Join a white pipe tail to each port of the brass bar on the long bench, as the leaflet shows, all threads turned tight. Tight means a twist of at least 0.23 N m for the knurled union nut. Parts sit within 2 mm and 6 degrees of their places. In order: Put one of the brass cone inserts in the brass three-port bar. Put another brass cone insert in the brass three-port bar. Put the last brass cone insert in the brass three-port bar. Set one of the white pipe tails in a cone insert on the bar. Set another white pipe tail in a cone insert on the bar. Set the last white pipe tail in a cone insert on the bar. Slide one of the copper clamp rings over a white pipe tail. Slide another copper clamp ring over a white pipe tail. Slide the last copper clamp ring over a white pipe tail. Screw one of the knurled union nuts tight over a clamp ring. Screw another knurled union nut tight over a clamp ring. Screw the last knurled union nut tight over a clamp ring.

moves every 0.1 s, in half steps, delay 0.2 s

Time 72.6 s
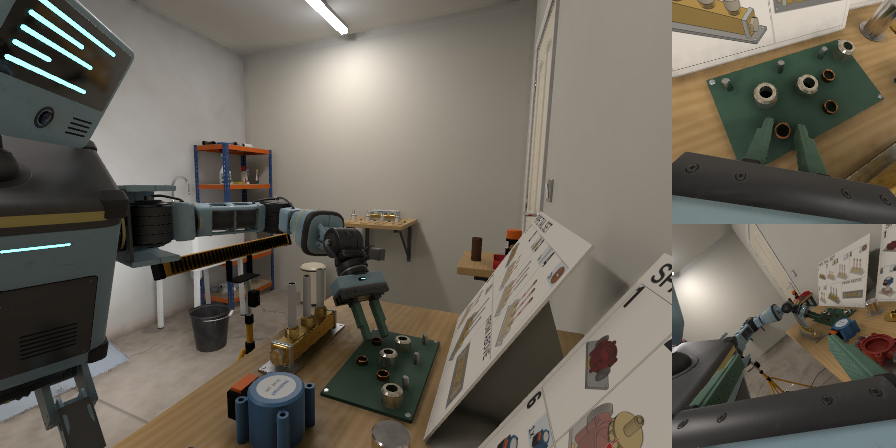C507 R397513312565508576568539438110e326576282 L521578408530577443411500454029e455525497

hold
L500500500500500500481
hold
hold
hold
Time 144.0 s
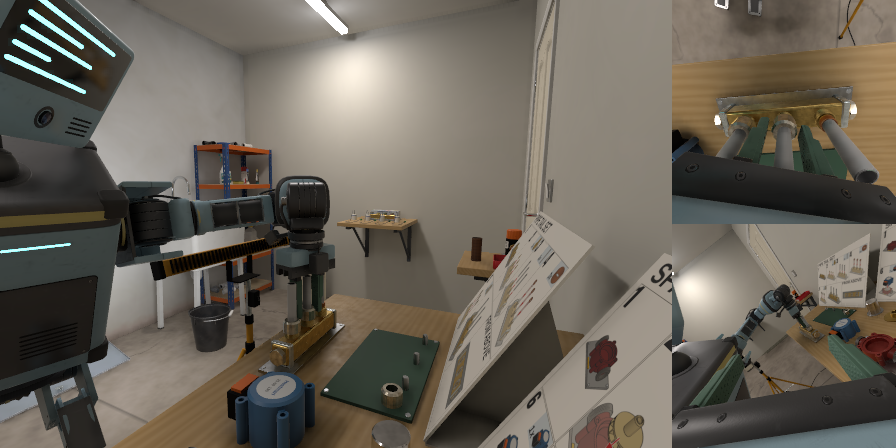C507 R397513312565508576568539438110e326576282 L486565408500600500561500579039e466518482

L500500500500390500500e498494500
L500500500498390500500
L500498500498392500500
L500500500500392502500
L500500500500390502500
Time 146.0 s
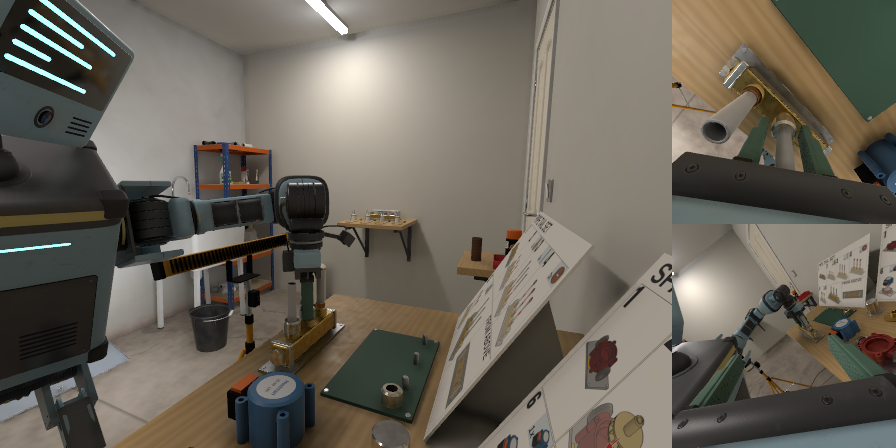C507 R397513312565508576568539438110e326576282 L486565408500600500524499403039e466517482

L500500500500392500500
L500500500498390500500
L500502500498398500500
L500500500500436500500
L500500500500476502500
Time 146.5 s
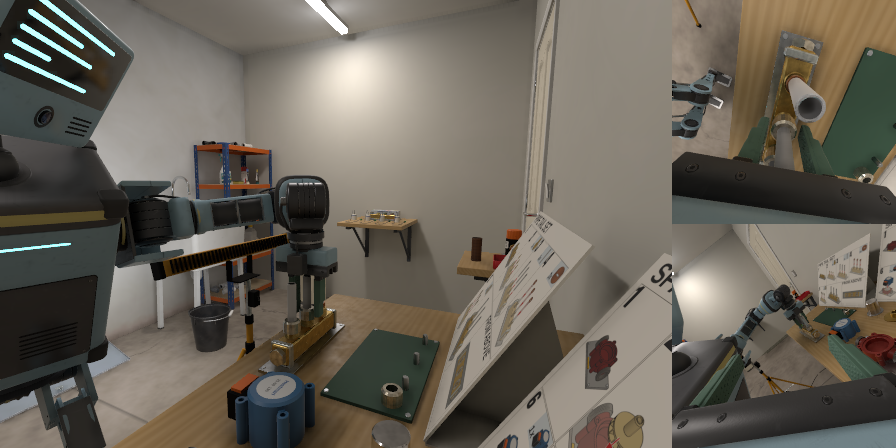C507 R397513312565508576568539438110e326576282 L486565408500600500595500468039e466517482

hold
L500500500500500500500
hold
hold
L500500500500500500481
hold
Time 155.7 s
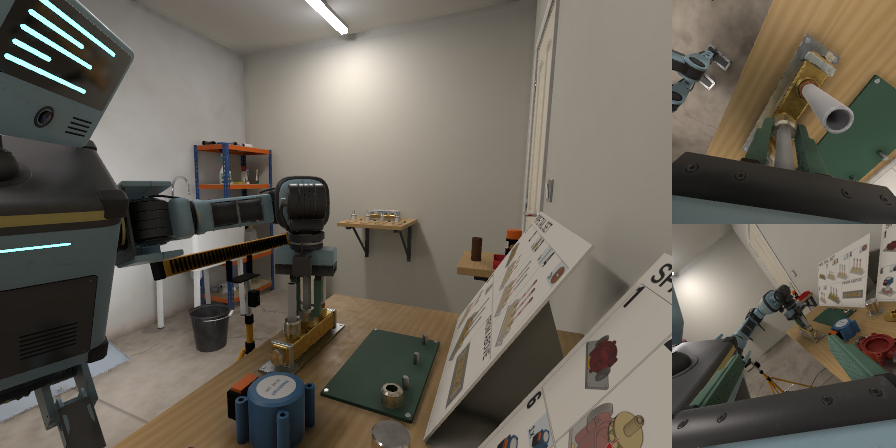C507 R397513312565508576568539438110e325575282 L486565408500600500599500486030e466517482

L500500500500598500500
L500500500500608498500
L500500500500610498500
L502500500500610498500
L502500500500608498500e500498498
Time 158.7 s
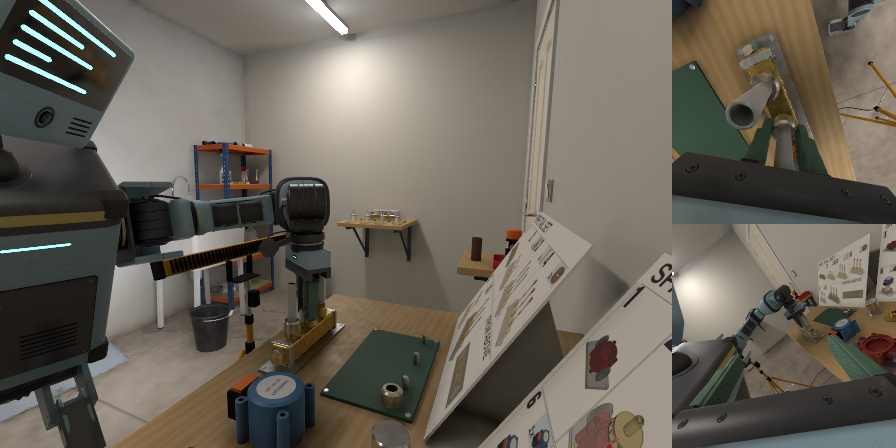C507 R397513313565508576568539438110e326575282 L486566408500600500460500591030e466518482

L500500500500610498500e498498500
L500500500500608498500
L500500500500608500500
L500500500500610500500
L500500500500586500500
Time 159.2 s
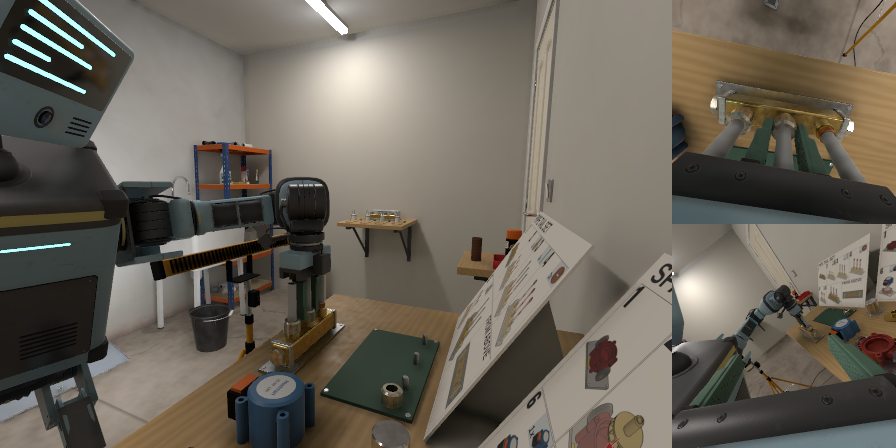C507 R397513312565508576568539438110e325575282 L486566408500600500556500583030e466518482

L500500500500542500500
hold
hold
L500500500500500500510
hold
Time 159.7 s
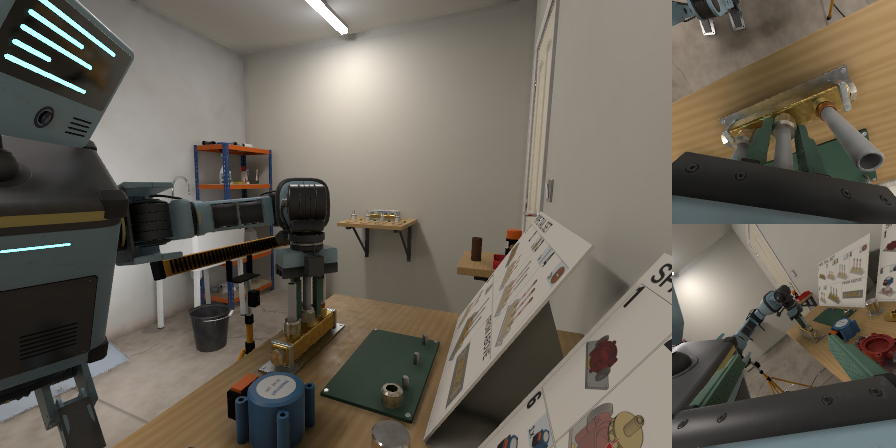C507 R397513312565508576568539438110e325575282 L486566408500600499588501547030e466519482

hold
hold
L500500500500492500500
L500500500500456500500e498494498
L500500500500416500500
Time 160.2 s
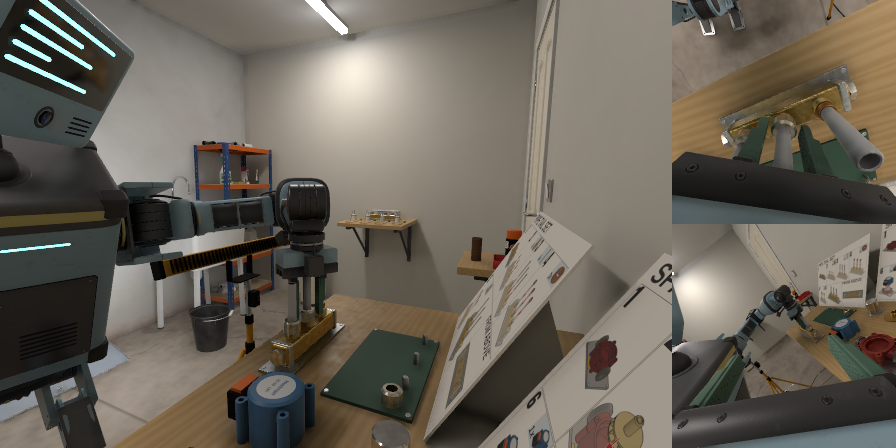C507 R397513312565508576568539438110e325575282 L486566408500600500588501547040e466519482

L500500500500394500500
L500500500500390500500
L500500500500390500500e498494498
L500500500500392500500
L500500500498392500500
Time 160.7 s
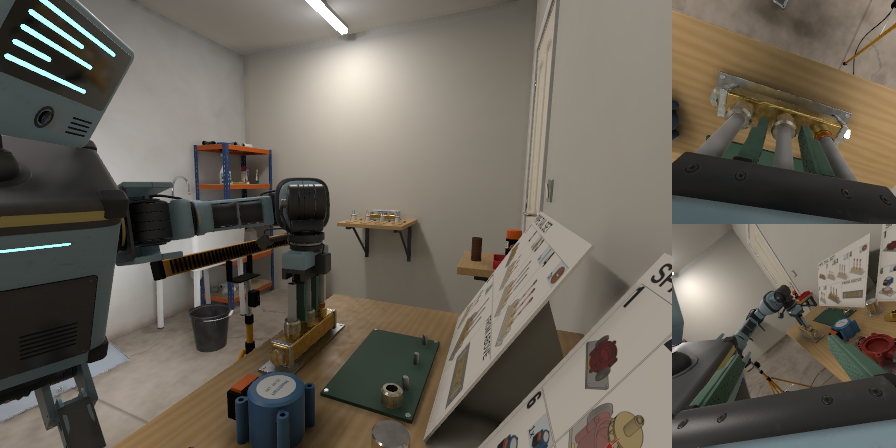C507 R397513312565508576568539438110e325575282 L486566408500600500525500597040e466519482

L500502500498390502500
L500500500498390502500
L500500500500390500500e498492498
L500500500500390500500
L500498498500392500500
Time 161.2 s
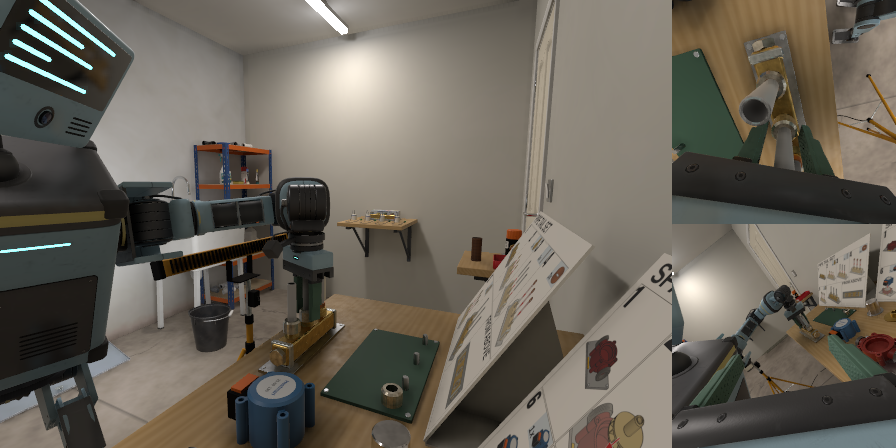C507 R397513313565508576568539438110e325575282 L486566408500600500432500573040e466518482

L500500500500392500500
L500500500498390500500
L500500500498390500500e498496500
L500500500500390500500
L500500500500392500500
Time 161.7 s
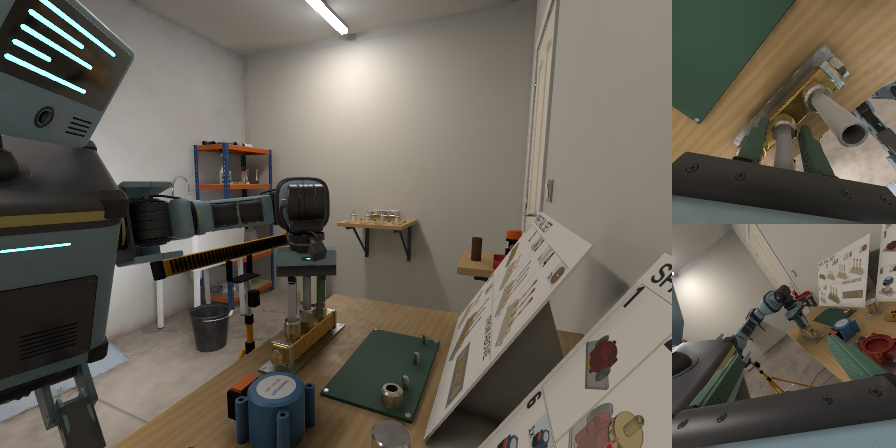C507 R397513312565508576568539438110e325575282 L486566408500600500402500481040e466518482

L500500500498392500500
L500500500498390500500
L500500500500390502500e498492500
L500500500500390502500
L500500500500390500500
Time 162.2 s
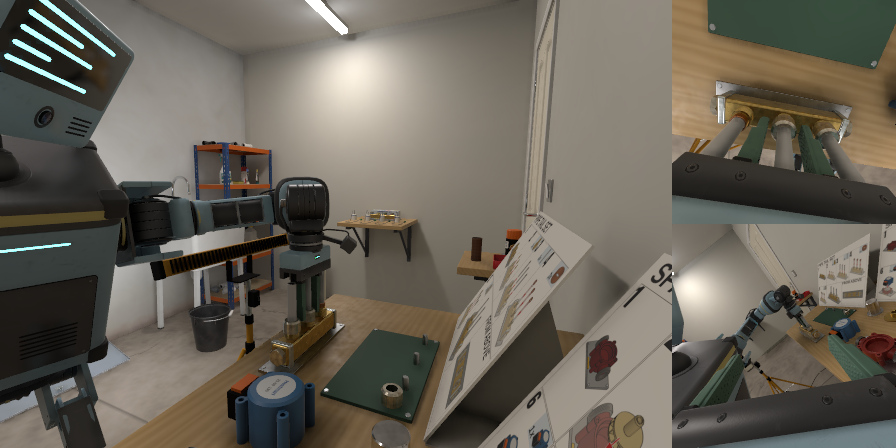C507 R397513313565508576568539438110e325575282 L486566408500600500464500407040e466518482

L500500500500392500500
L500500500500392500500
L500500500498390500500
L500500500498390500500e498496500
L500500500500390500500
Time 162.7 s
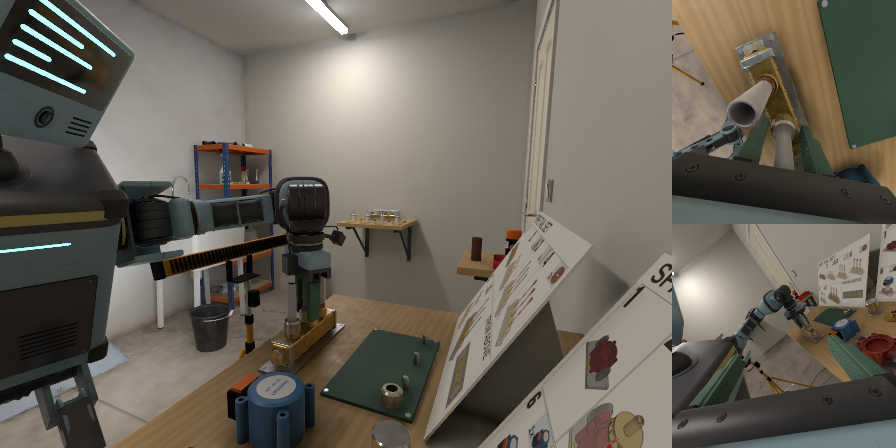C507 R397513312565508576568539438110e325575282 L486566408500600500560500420040e466517482

L500500500500398502500
L500500500500436502500
L500500500500476500500
L500500500
hold
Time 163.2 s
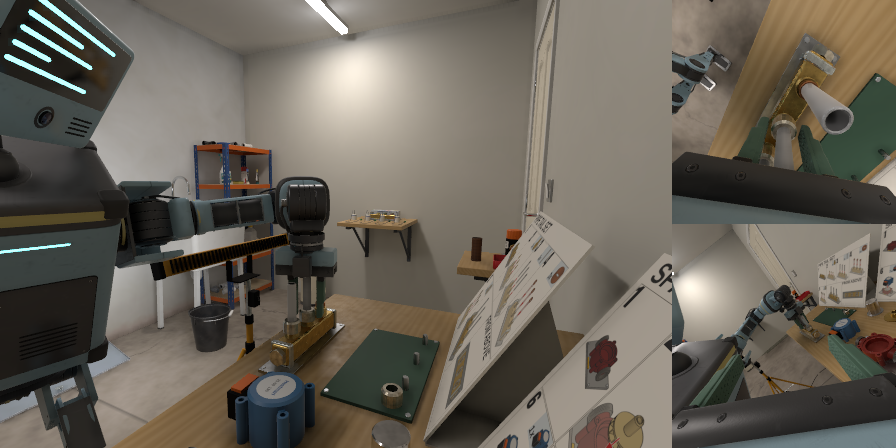C507 R397513312565508576568539438110e326575282 L486566408500600500599500486040e466517482

L500500500500502500480
hold
L500500500500500500500
hold
L500500500500508500500
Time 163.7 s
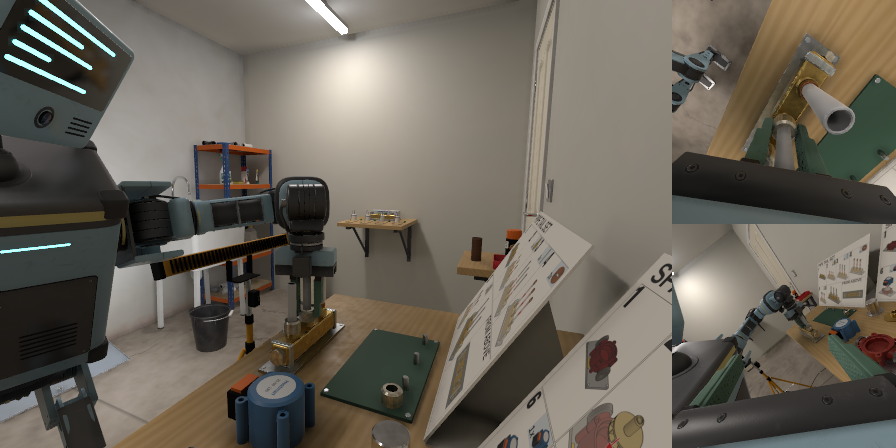C507 R397513312565508576568539438110e326575282 L486566408500600500599500486029e466517482

L500500500500546500500e498492500
L500500500500586500500
L500500500500608500500
L500500500500612500500
L500500500500612498500
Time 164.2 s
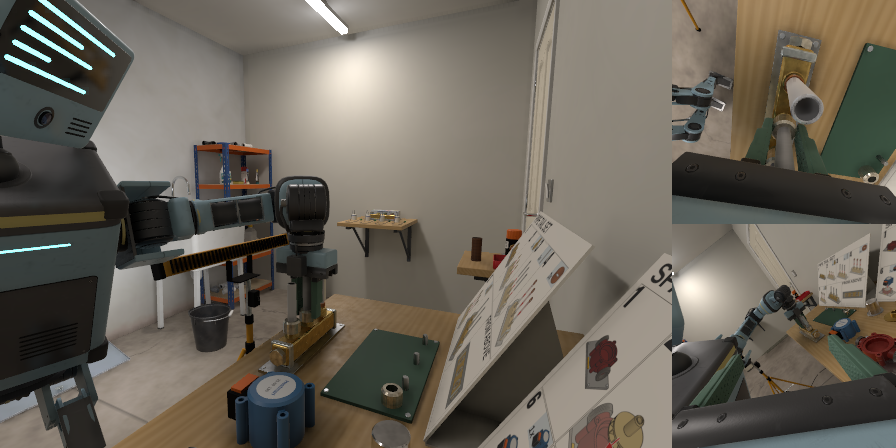C507 R397513312565508576568539438110e326576282 L486566408500600500584500446029e466516482

L502502500500612498500
L502502500500612498500e498494500
L502502500500612498500
L502500500500612498500
L502500500500612498500
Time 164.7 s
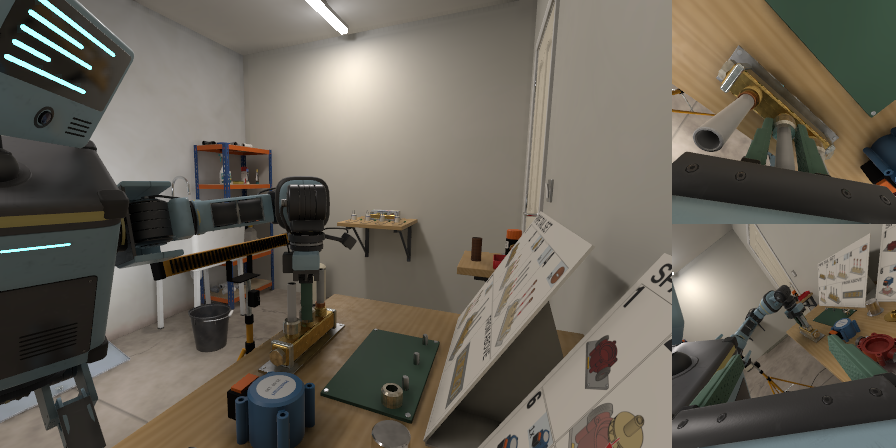C507 R397513312565508576568539438110e326575282 L486566408500600500497500400029e466517482

L502500500500612498500
L502500500500612498500
L502500498500612498500e498494500
L502500498500612498500
L500500498500612498500
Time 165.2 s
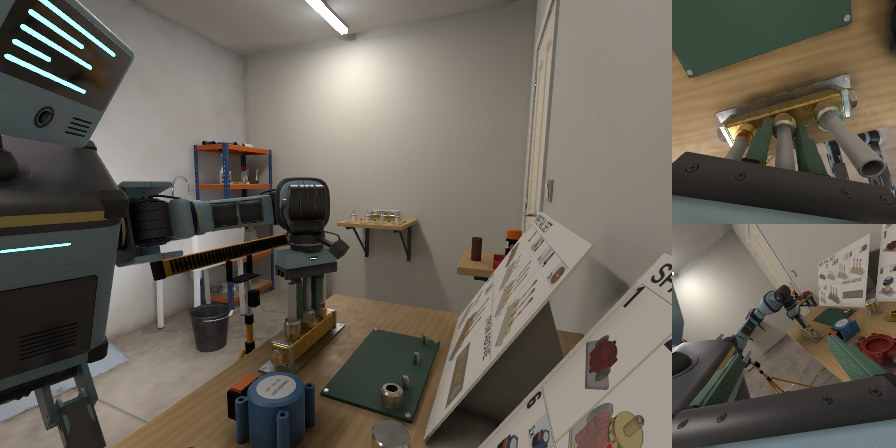C507 R397513313565508576568539438110e325575282 L486566408499600500413499451029e466518482

L500500500500612498500
L500500498500612498500
L500502498500612498500
L500502498500612498500e500500498
L500502500500614498500
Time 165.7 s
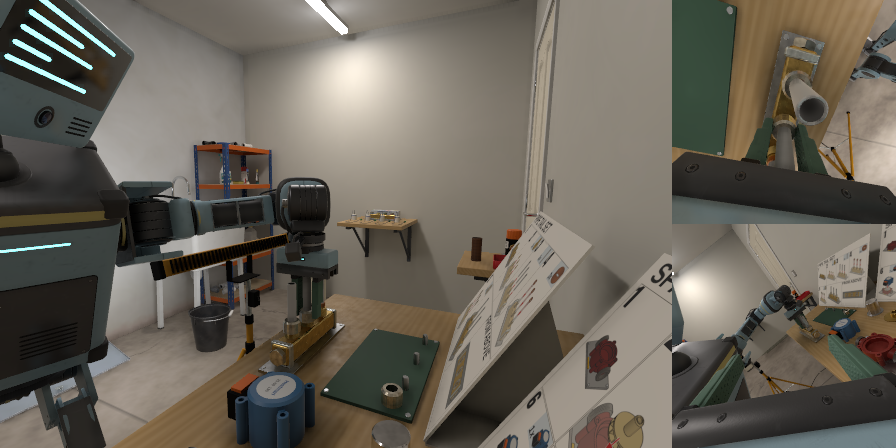C507 R397513313565508576568539438110e325575282 L486566408499600500413499549029e466518482

L502502500500616498500
L502502500500612498500e498500500
L502502500500592500500
L500502500500572500500
L500502500500560500500
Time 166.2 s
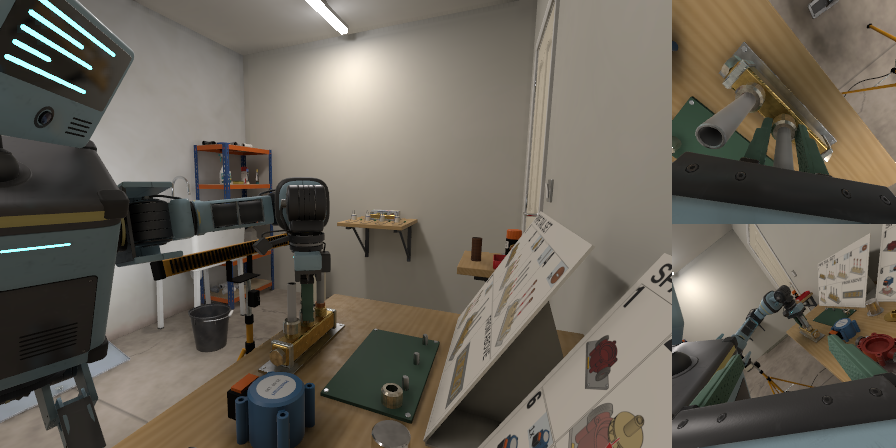C507 R397513313565508576568539438110e325575282 L486566408500600500494500600030e466518482

L500502500500556500500
L500502500500538500500
hold
hold
L500502500500502500511
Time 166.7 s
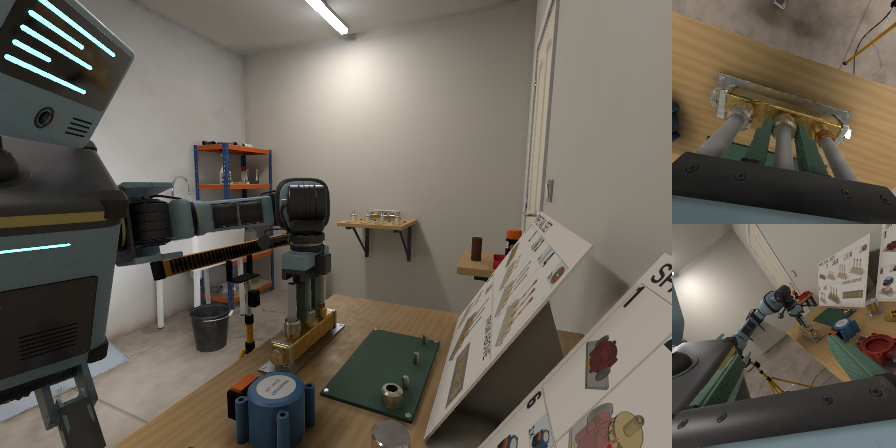C507 R397513312565508576568539438110e326575282 L486566408500600500537500593030e466519482

hold
hold
hold
L500496500
L500478500500498500500
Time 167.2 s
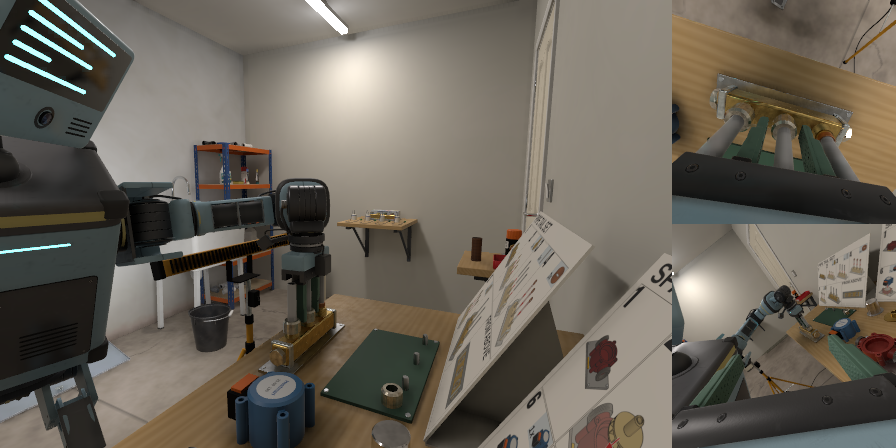C507 R397513312565508576568539438110e326576282 L486566408500600500538500593041e466519482

L500456500500490500500e500480494
L500432500500468500500
L500416498500444500500
L506422492500434500500
L516440482500432500500
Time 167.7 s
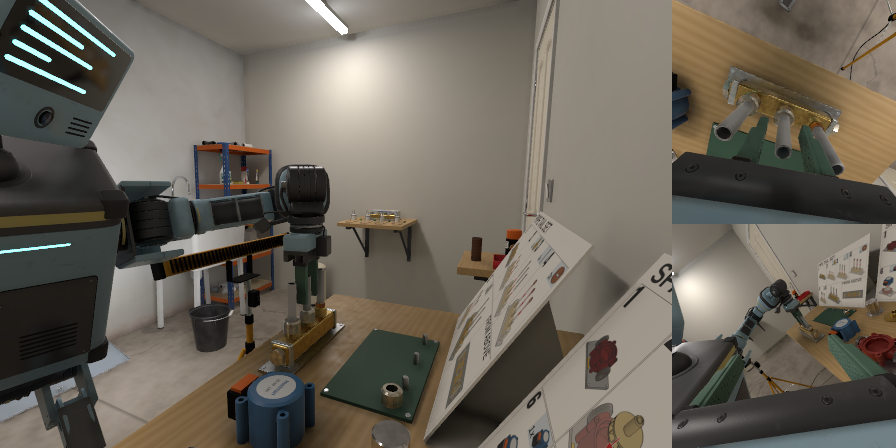C507 R397513312565508576568539438110e326575282 L486555408500600500522500598041e466515481

L531464459500420500500
L547484441500408500500e523474436
L555502433500400500500e523478430
L555512433498398500500e521484428
L553520435498396500500e517492432
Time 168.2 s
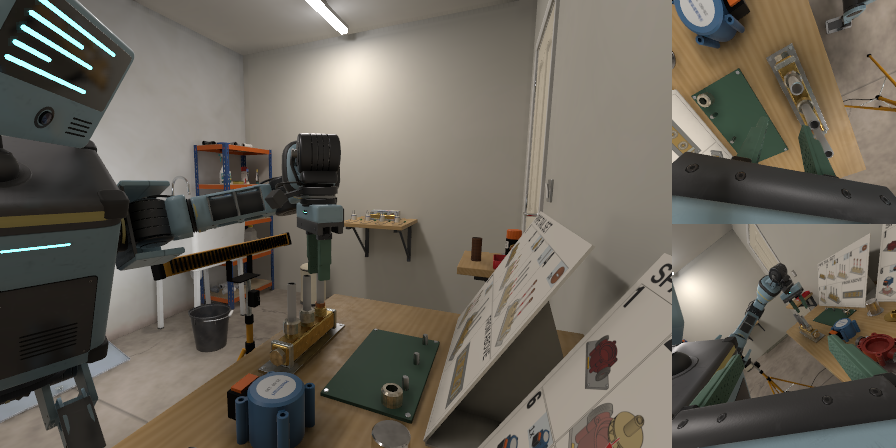C507 R397513312565508576568539438110e326575282 L494544398500600500450500587041e470509470

L553524437500396500500e513494432
L553530437500396500500e513500426
L551536435500396500500e509502424
L551544435498396498500
L553552437500396498500
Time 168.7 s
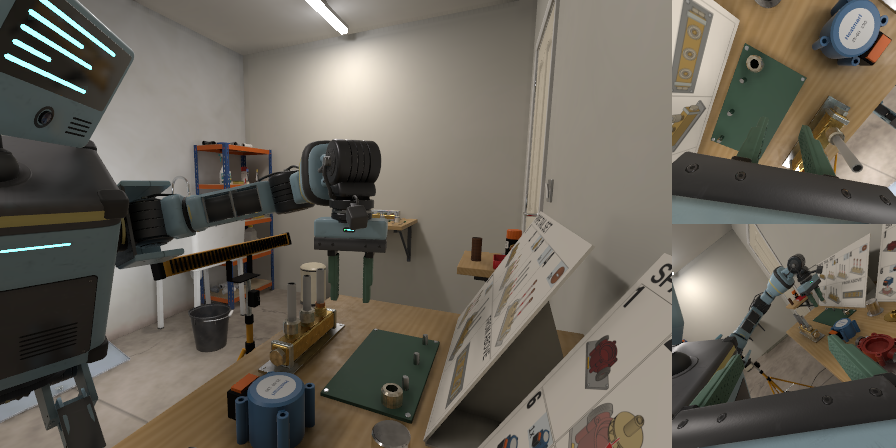C507 R397513312565508576568539438110e325575282 L508550381499600500400499509041e474507451

L549564441500402500500
L543572449500414498500
L529564467500442498500
L516548484498468498500
L506528496498486498500
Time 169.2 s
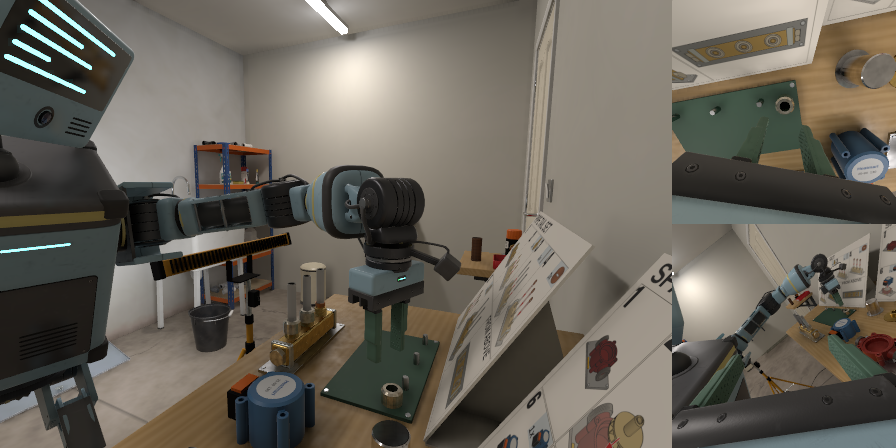C507 R397513312565508576568539438110e325575282 L520565365500600500429500430041e474512429

hold
hold
hold
L500518500
L500536500
L500542500
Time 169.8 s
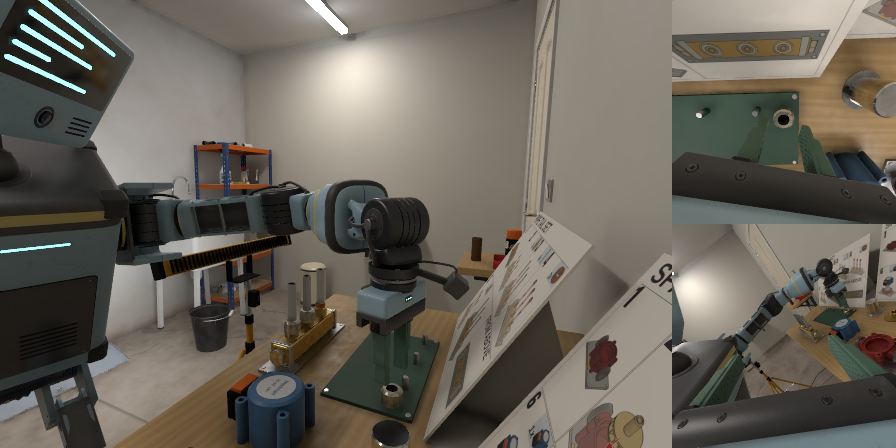C507 R397513312565508576568539438110e325575282 L521570364500600500436500423041e474515426

L502536500
L502522500
L500508500
hold
hold
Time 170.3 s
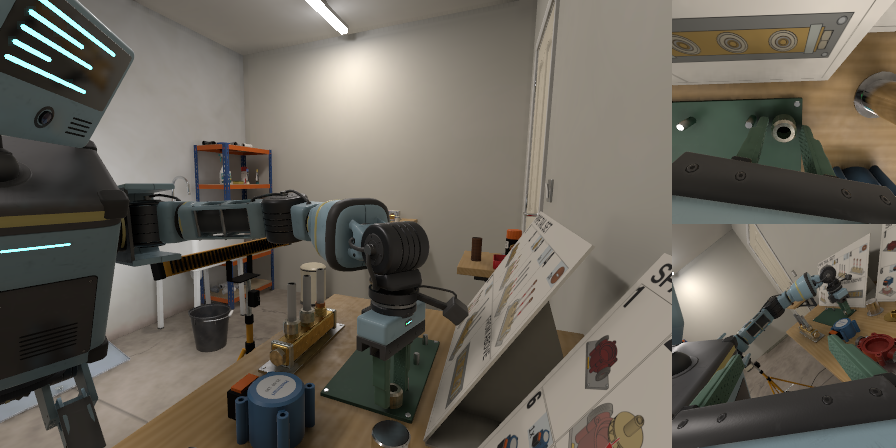C507 R397513312565508576568539438110e325575282 L521578364500600500436500423041e475519426

L500500500500500500479
hold
hold
hold
L500496500
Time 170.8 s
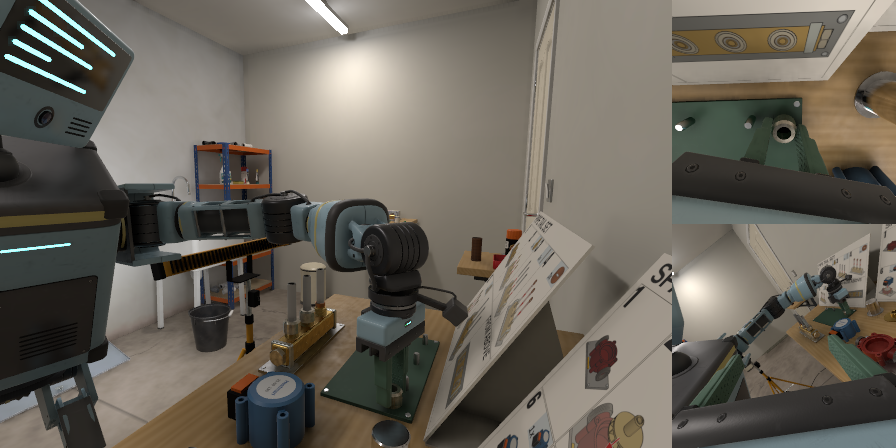C507 R397513312565508576568539438110e325575282 L521578364500600500436500423030e475519426

L498482502500496500500
L496462508500490500500
L486440522500470500500
Re500500500 L475426538500448502500e501456556
L463424555500430502500e499456574
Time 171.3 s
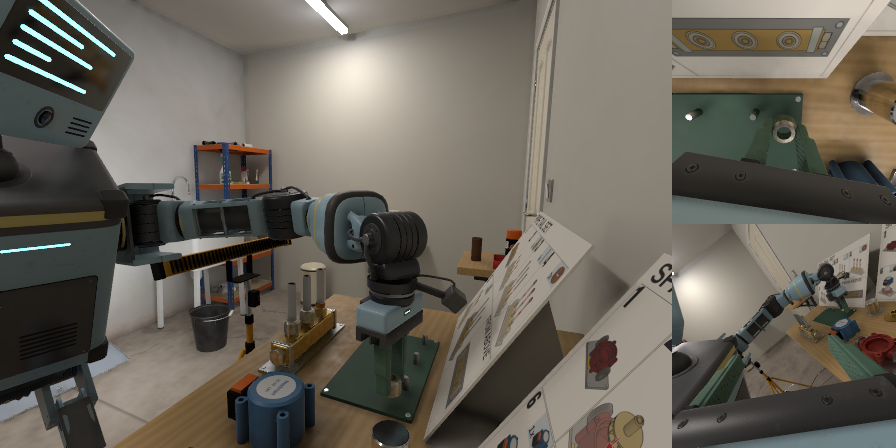C507 R397513312565508576568539438110e325575282 L520573365500600500440500420030e475517427

L457430567500418502500e497462582
L455438571500410502500e492472588
L453444575500406502500e488476586
L449448577500402502500e484482586
L447450579500402502500e480486584
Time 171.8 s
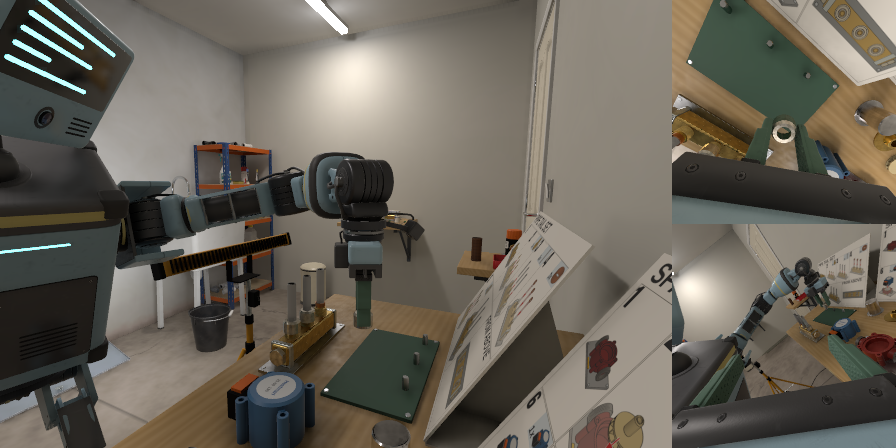C507 R397513312565508576568539438110e326576282 L510555382500600499507499400030e474507447

L447456581500406502500e475492582
L447462581502412502500
L449468579502422502500
L451474575500436502500
L463490559500458502500
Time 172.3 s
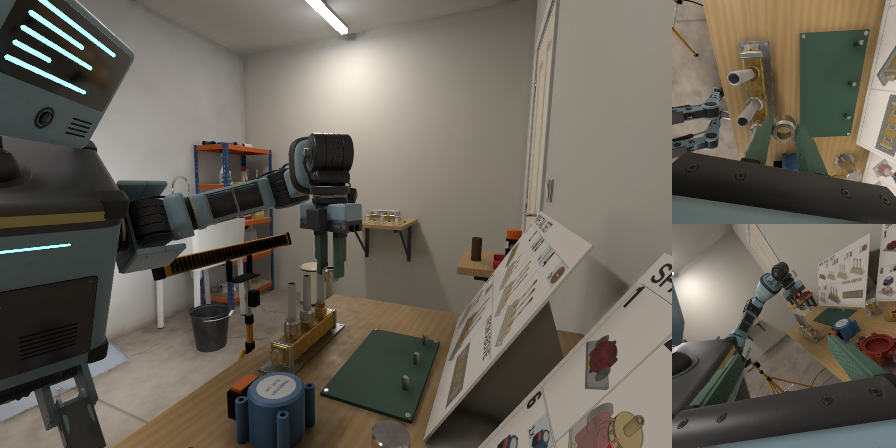C507 R397513312565508576568539438110e326576282 L497543403500600500580500440030e469504470

L477504536500476502500
L490508516
hold
hold
hold
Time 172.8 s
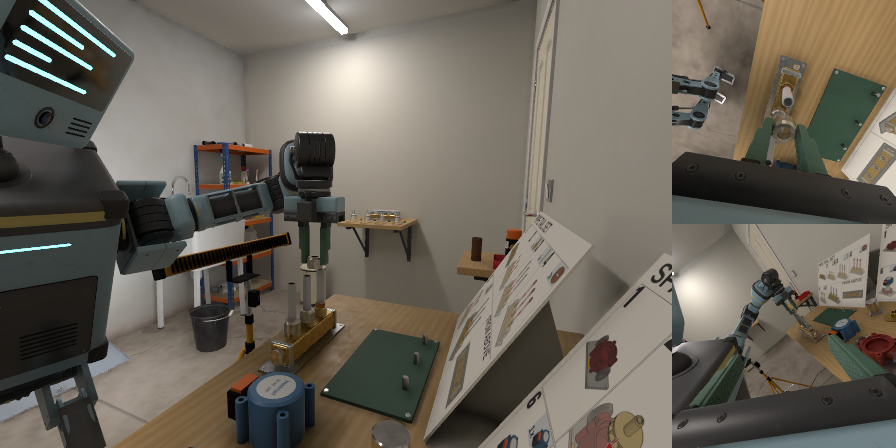C507 R397513312565508576568539438110e326576282 L490541414500600500593500464030e464508483

hold
L504500516506500498500
L509500530514500494500
L511510532520500492500
L508522526524500492500
L506530516520500494500
L502530506514500494500
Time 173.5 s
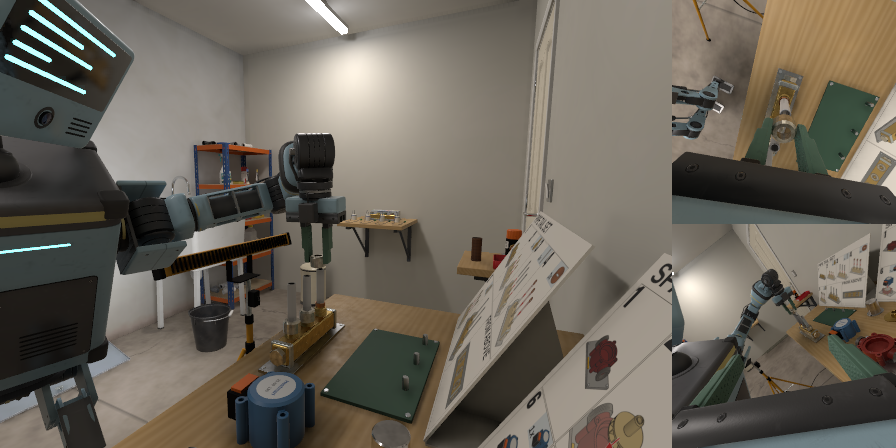C507 R397513313565508576568539438110e326575282 L491542419503600508593500464030e464509483

L500522500508500496500
L500510500
L502502502
L502500504
L500502502496500502500
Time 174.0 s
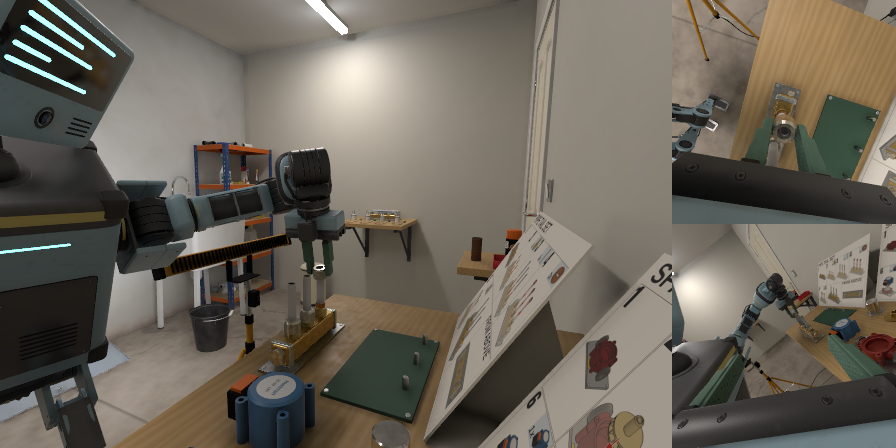C507 R397513312565508576568539438110e326576282 L492548421508598520593500464030e465510482

L500504500492500504500
L500508498486500506500
L500508498482500506500
L498504498486500504500
hold
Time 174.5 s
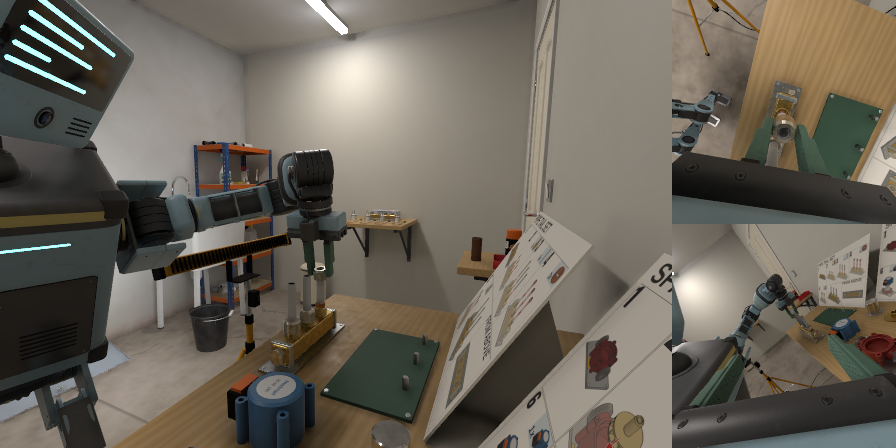C507 R397513312565508576568539438110e326576282 L492549421505599514593500464030e464511484

L500500500
hold
L500502500500500500506
L500514500494500502500
L500528498488500504500
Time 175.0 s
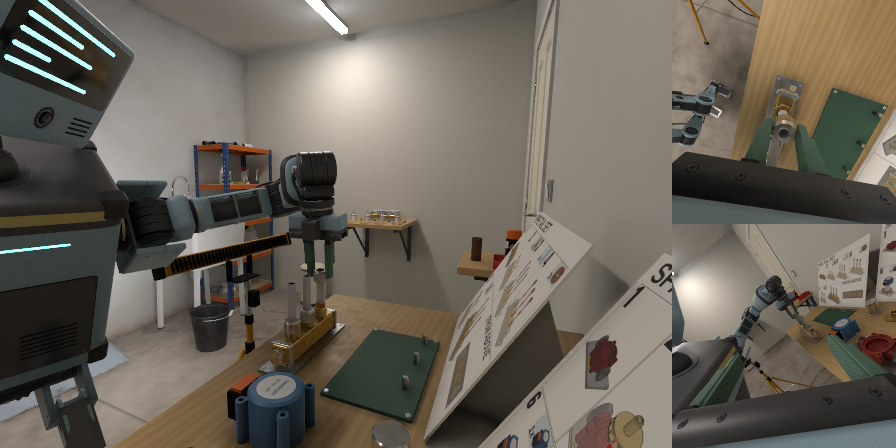C507 R397513312565508576568539438110e326576282 L492550421503600508593500464030e463512486

L500540498488500504500
L500546500492500502500
L500544500
L500538500498502500500
L498524500500514500500e496500504
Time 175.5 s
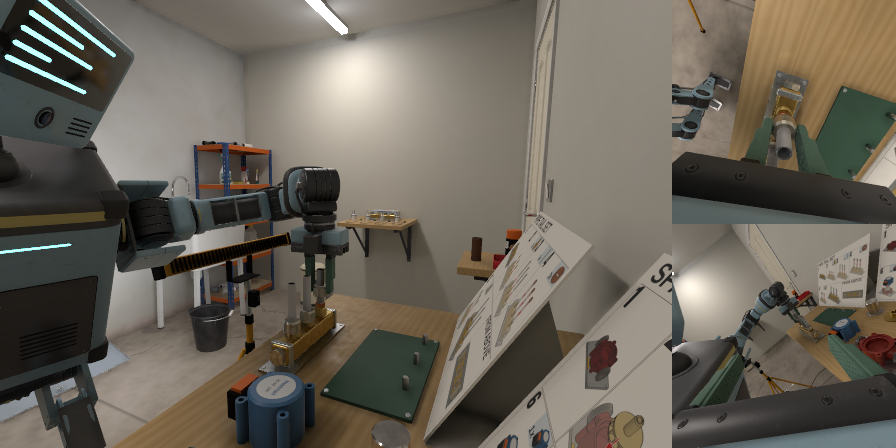C507 R397513313565508576568539438110e326576282 L492559421500600500593500464030e461516489

L500512500500532500500e498496502
L500504498500552500500e498496502
L500504500500566500500
L500502500500574500500
L500504502502576500500
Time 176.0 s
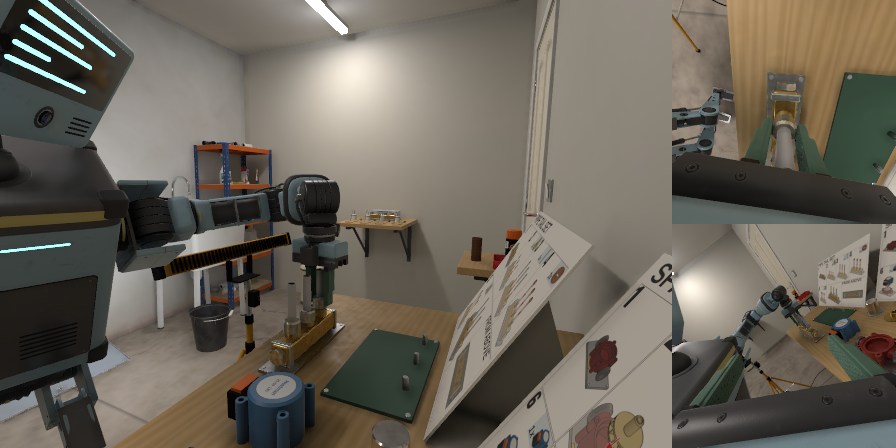C507 R397513312565508576568539438110e325575282 L492564420500600500579500439030e460517490

L500504502502574500500
L500506500500576500500
L502506500500584500500
L502508502500592500500
L502508502500600500500
